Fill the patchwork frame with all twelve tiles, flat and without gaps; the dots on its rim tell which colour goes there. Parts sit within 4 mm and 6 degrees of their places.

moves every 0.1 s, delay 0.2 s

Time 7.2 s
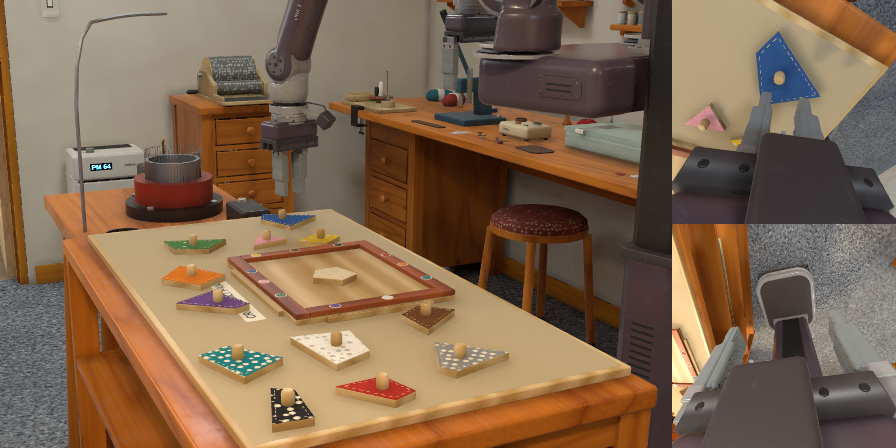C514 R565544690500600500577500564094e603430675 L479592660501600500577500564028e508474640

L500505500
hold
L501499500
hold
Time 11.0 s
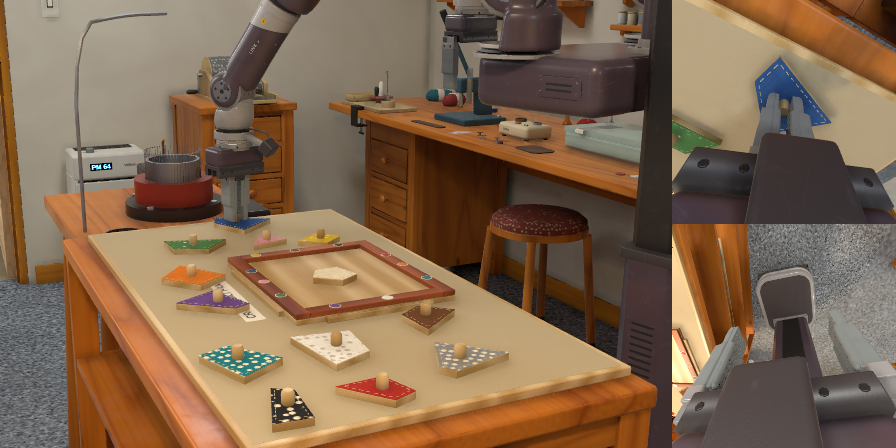C514 R565544690500600500577500564094e603430675 L457601654500600500578500563013e500492633

L501486499
L504477493
L509470481500498500500
L514473467499496500500
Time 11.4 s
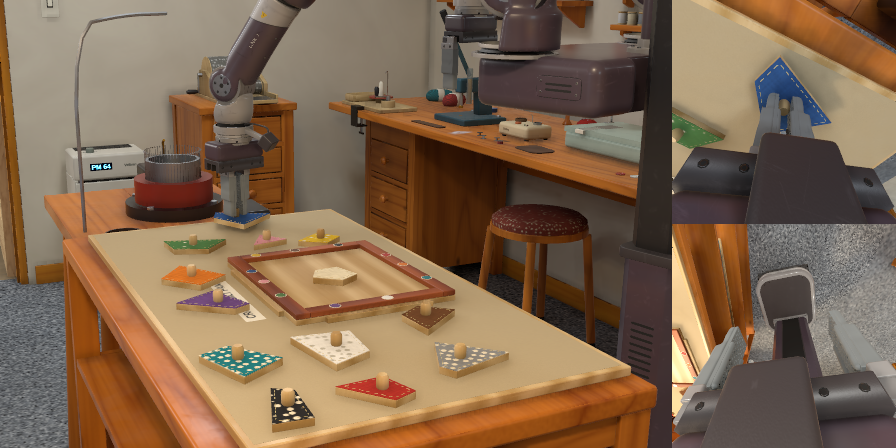C514 R565545690500600500577500564094e603430675 L458594652500600501578500563013e500486632

L518483455499494499500
L520493448500492499500
L520498447500492499500
L521499446499492500500
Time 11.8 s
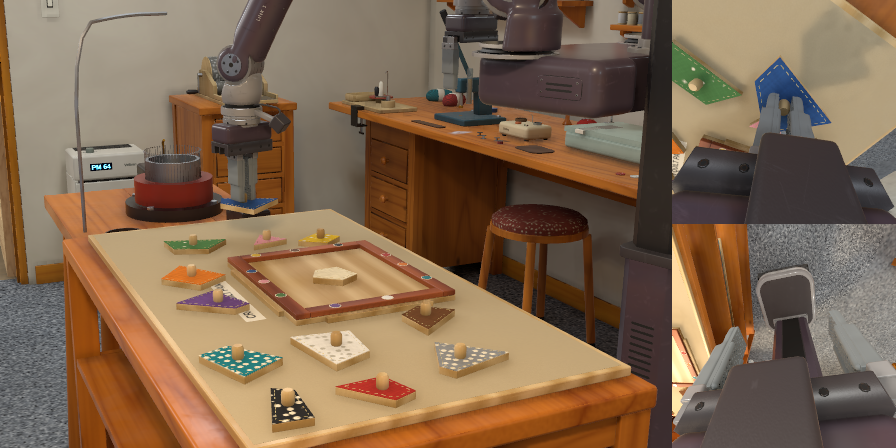C514 R565544690500600500577500564094e603430675 L464588635500600501572500569013e501472622

L521499446499492500500
L522499447499492500500
L521499446499491499500
L521499447499491499500
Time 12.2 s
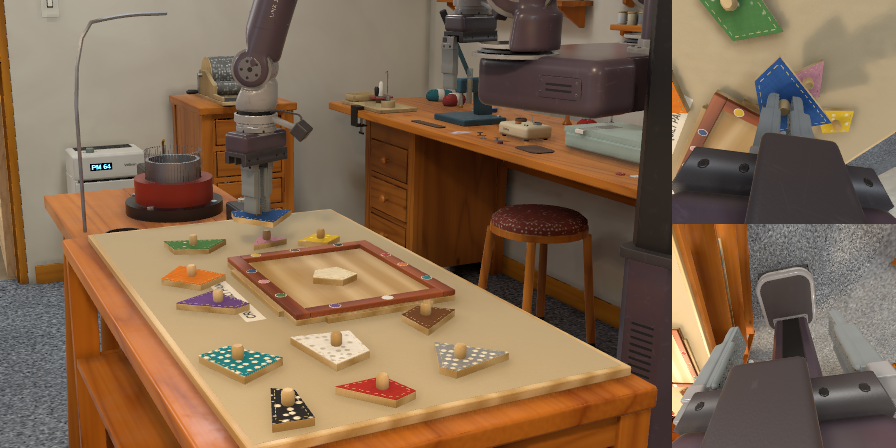C514 R565544690500600500577500564094e603431675 L473588612499600501563500578013e501467608

L520499449499492500500
L518500453499493500500
L517502459499494500500
L513506468499495500500
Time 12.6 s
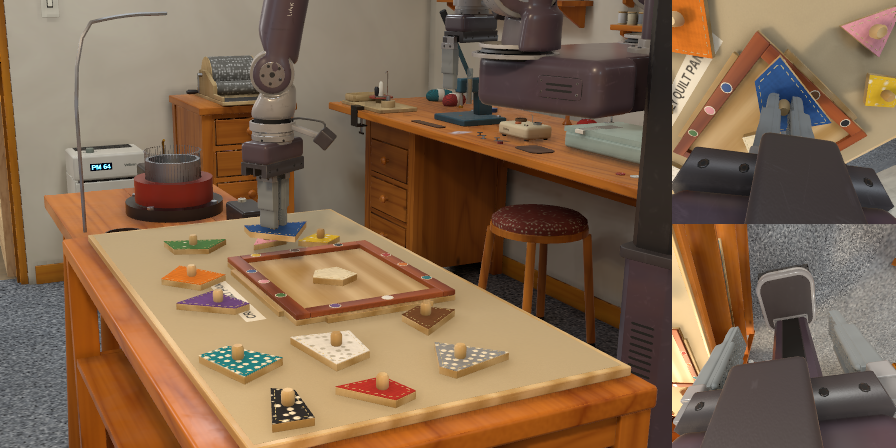C514 R565544690500600500577500564094e603431675 L481588590500600500553500585013e503465592

L509512477
L506514486500498500500
L504511494
L502506498
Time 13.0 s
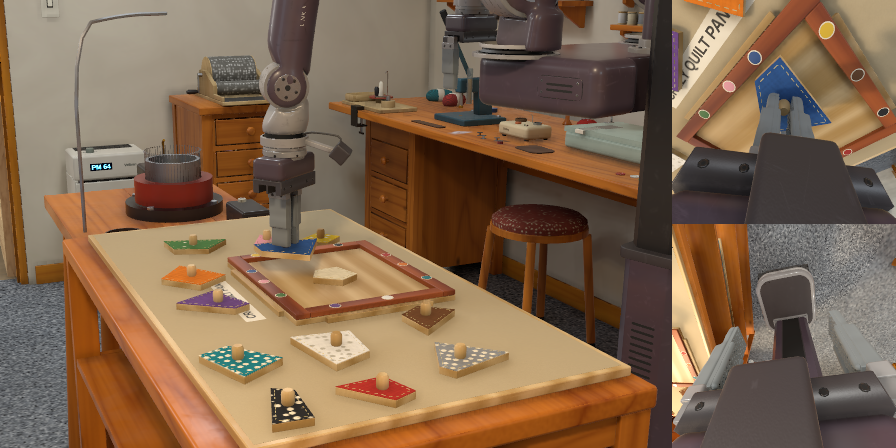C514 R565544690500600500577500564094e603431676 L484594579500600500548500588013e503468583

L501502500
hold
hold
hold
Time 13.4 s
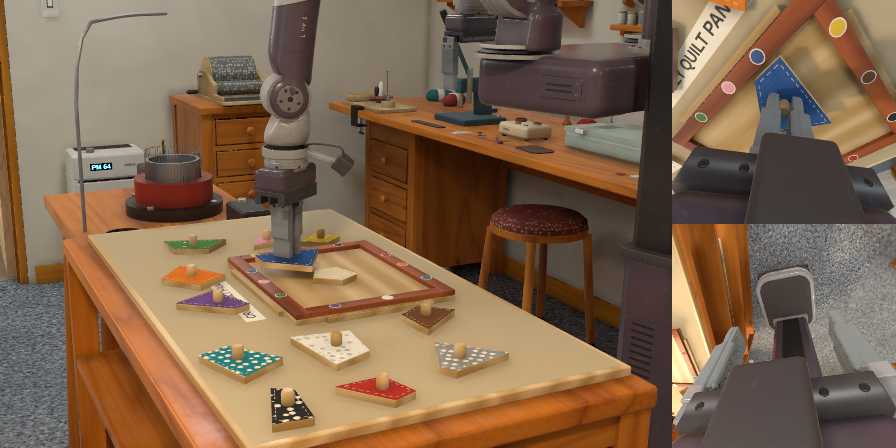C514 R565544690500600500577500564094e603431676 L485595579500600500548500588013e503470583

L501500499
L500501499
L500503500
L501504500
L502504500
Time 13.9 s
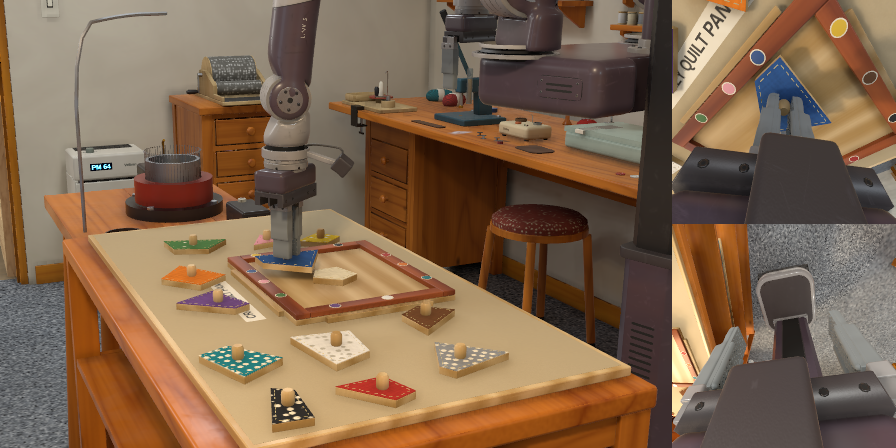C514 R565544690500600500577500564094e603431675 L484596579500600500548500588013e502471583

L502504499
L502503498
L501503498
L501502498500499500500
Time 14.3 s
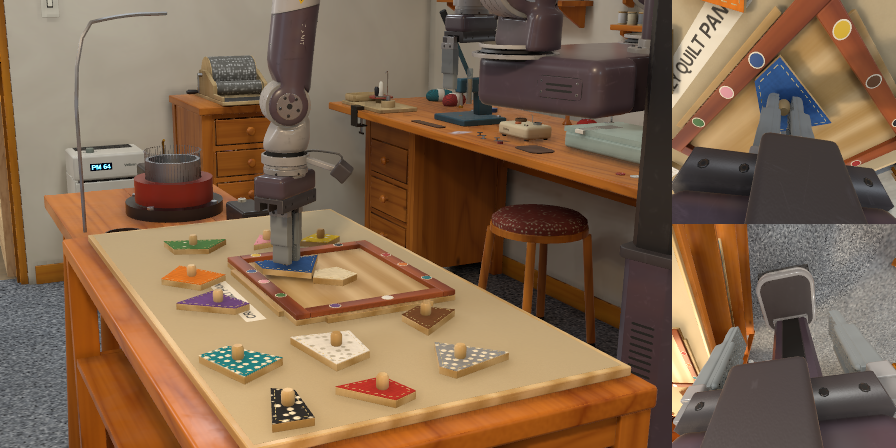C514 R565544690500600500577500564094e603431675 L484598579500600500548500588013e502473582

hold
L502499500
hold
hold
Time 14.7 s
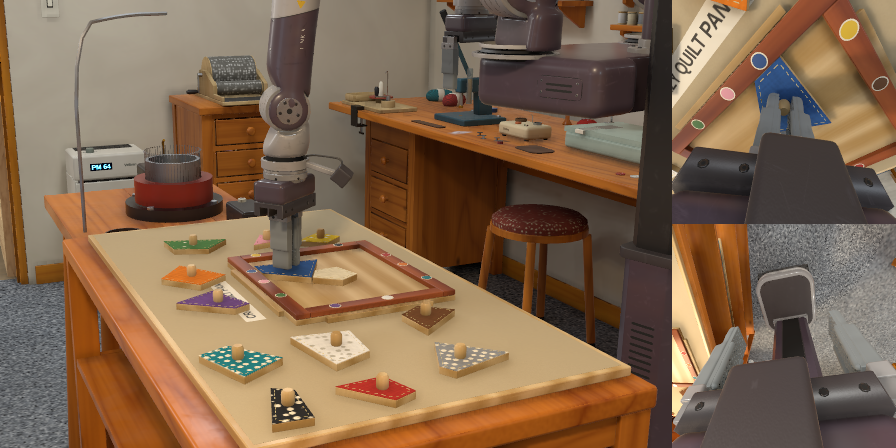C514 R565544690500600500577500564094e603431676 L484599578500600500547500588013e502474582

L501499500500500500515
hold
hold
hold
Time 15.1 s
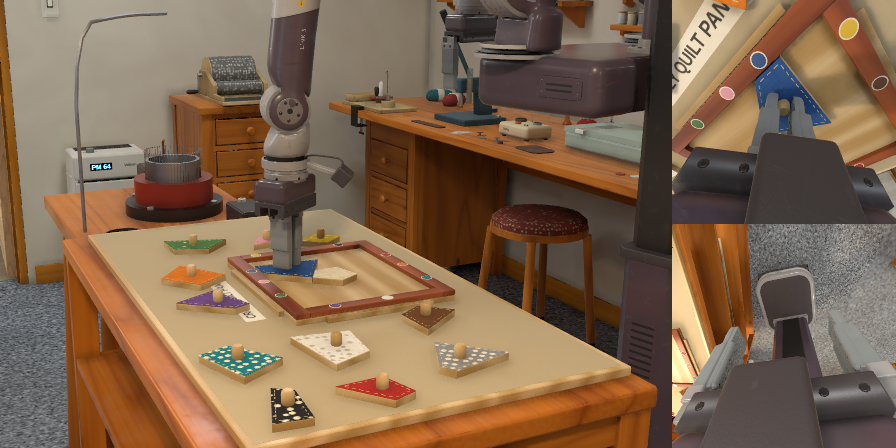C514 R565544690500600500577500564094e603431676 L484599578500600500547500588028e502474582

L501494500
L501485500
L500478508500497500500
L496474522500491500500
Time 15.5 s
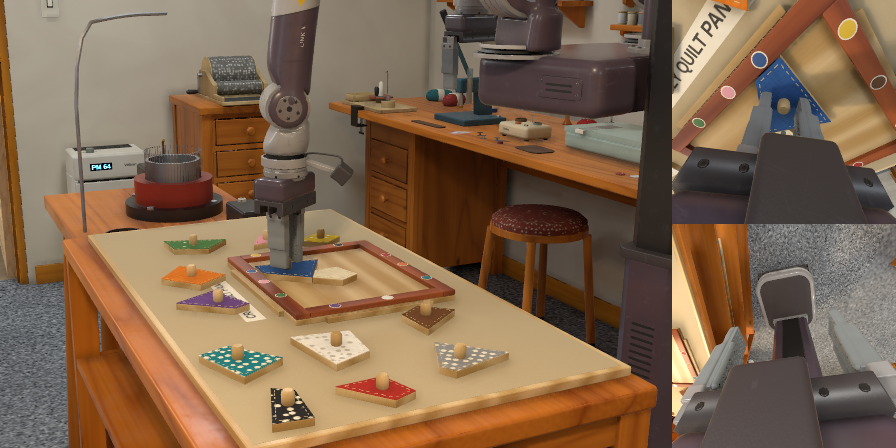C514 R565544690500600500577500564094e603431676 L484595579500600500547500588028e502471582

L492478537500485500500
L490488548500482500500
L488496554500481500500
L488500556501481500500
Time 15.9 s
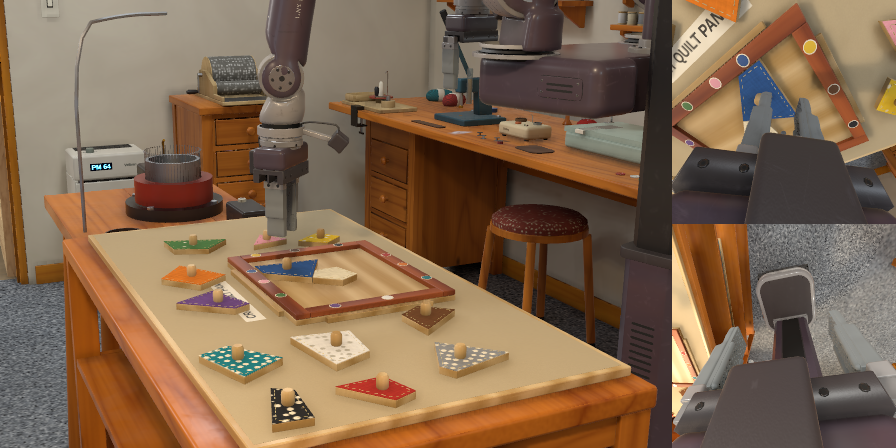C514 R565544690500600500577500564094e603431675 L480588596500600499525501597028e503464594

L489501553501482500500
L490503549501483500500
L492507541501485500500
L494513531501488500500
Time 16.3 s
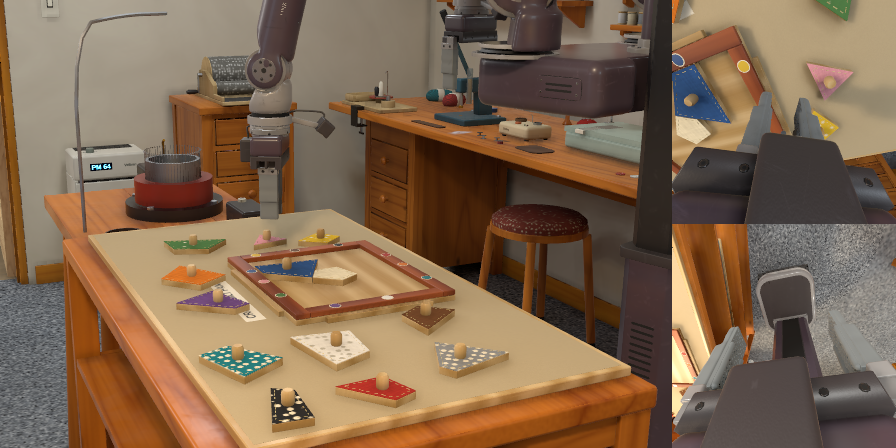C514 R565544690500600500577500564094e603431675 L475589616500600499502501600028e502467611

L497515519501491500500
L499514509
L501509502
L502503500
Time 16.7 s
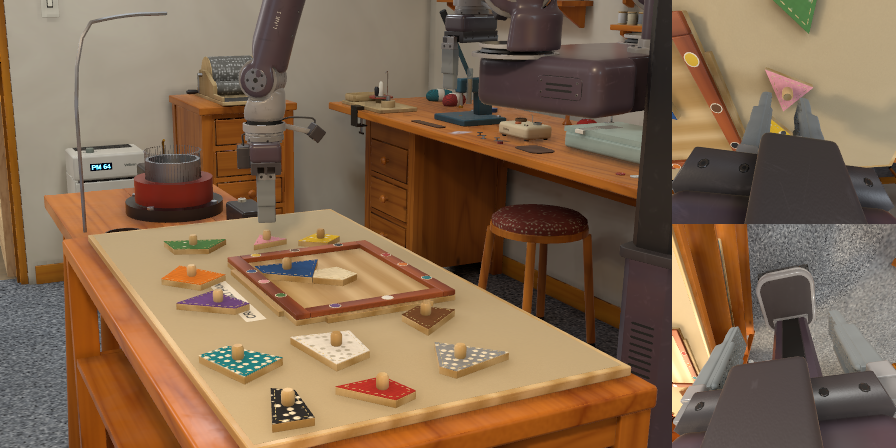C514 R565545690500600500577500564094e603430675 L473595625501600500489500599028e500473617

hold
hold
L501499500
L501504500
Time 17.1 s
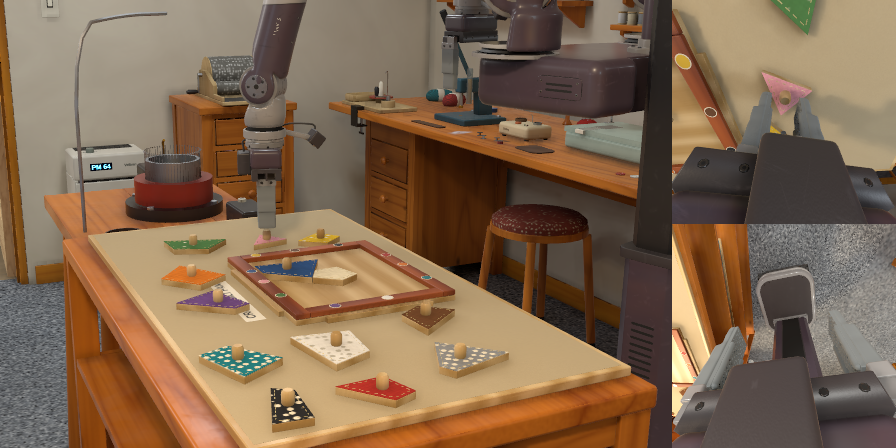C514 R565544690500600500577500564094e603430675 L474596625501600500489500599028e500474618

L500511501500500501500
L500513501
L501509500
L502504500500500500472
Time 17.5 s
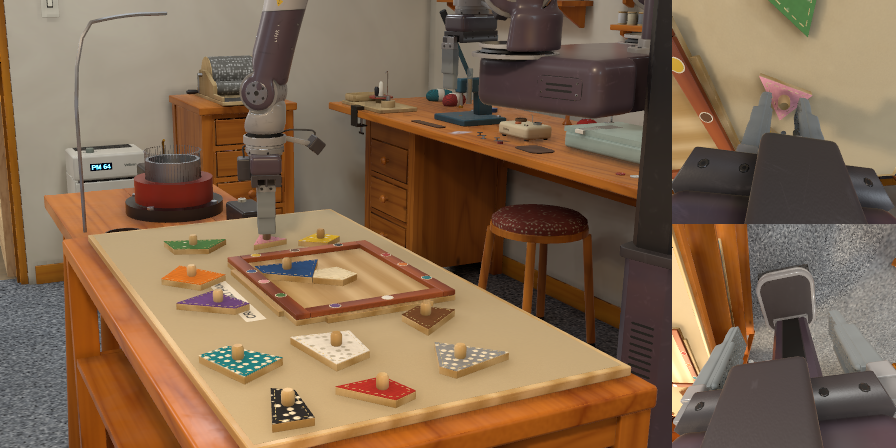C514 R565544690500600500577500564094e603430675 L473600625500600500489500599028e499478618

hold
hold
hold
L501494499
